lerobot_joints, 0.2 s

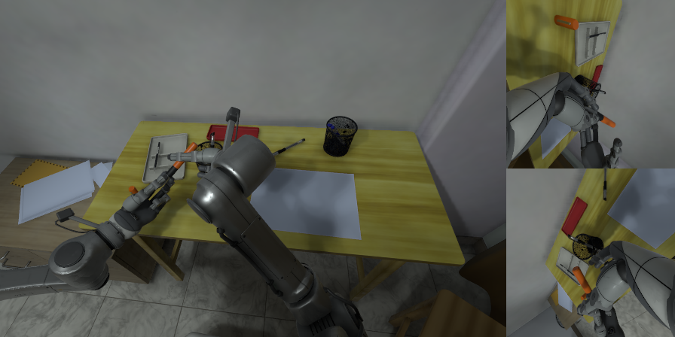R joints 25 14 -31 131 32 -92 144, 551 31 188, 19 95 -24, 46 -30 -83, 89, tips 10 0 134, 25 103 137, 7 105 135, -11 101 131. L joints 15 49 -66 122 -56 -45 -112, 513 93 152, 65 -62 43, -62 -10 78, 4, tips 17 -39 134, 26 -59 135, 6 -60 136, -11 -46 60. Torso joints 652. Base. Camera 199 -199 627, 61 14 -78, 16 -99 -6
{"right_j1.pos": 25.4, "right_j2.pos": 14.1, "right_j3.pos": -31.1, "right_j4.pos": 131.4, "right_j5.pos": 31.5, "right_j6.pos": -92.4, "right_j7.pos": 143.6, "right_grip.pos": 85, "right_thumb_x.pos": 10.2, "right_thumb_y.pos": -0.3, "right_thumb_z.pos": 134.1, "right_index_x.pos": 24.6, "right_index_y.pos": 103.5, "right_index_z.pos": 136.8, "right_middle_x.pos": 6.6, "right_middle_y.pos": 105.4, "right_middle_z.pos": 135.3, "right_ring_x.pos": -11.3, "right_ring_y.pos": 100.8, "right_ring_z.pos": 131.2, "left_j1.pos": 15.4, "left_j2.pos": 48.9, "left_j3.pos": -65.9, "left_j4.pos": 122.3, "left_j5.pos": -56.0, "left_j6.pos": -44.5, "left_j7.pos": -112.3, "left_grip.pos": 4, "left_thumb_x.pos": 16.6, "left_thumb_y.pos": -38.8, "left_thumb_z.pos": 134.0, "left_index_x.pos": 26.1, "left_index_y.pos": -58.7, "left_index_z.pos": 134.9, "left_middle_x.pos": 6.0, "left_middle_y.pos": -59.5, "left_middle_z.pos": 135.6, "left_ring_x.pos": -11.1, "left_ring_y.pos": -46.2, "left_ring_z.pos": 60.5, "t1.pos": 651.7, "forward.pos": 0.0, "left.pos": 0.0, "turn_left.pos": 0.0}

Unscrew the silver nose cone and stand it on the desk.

{"right_j1.pos": 24.5, "right_j2.pos": 16.2, "right_j3.pos": -28.9, "right_j4.pos": 133.8, "right_j5.pos": 33.8, "right_j6.pos": -93.2, "right_j7.pos": 142.4, "right_grip.pos": 70, "right_thumb_x.pos": 12.2, "right_thumb_y.pos": 9.6, "right_thumb_z.pos": 134.1, "right_index_x.pos": 24.6, "right_index_y.pos": 98.1, "right_index_z.pos": 135.1, "right_middle_x.pos": 6.6, "right_middle_y.pos": 94.5, "right_middle_z.pos": 135.3, "right_ring_x.pos": -11.3, "right_ring_y.pos": 90.9, "right_ring_z.pos": 131.2, "left_j1.pos": 15.4, "left_j2.pos": 48.9, "left_j3.pos": -66.1, "left_j4.pos": 122.6, "left_j5.pos": -55.5, "left_j6.pos": -45.1, "left_j7.pos": -112.8, "left_grip.pos": 0, "left_thumb_x.pos": 16.6, "left_thumb_y.pos": -50.7, "left_thumb_z.pos": 130.1, "left_index_x.pos": 24.7, "left_index_y.pos": -54.0, "left_index_z.pos": 132.8, "left_middle_x.pos": 5.8, "left_middle_y.pos": -50.7, "left_middle_z.pos": 131.0, "left_ring_x.pos": -11.1, "left_ring_y.pos": -45.5, "left_ring_z.pos": 61.0, "t1.pos": 651.7, "forward.pos": 0.0, "left.pos": 0.0, "turn_left.pos": 0.0}
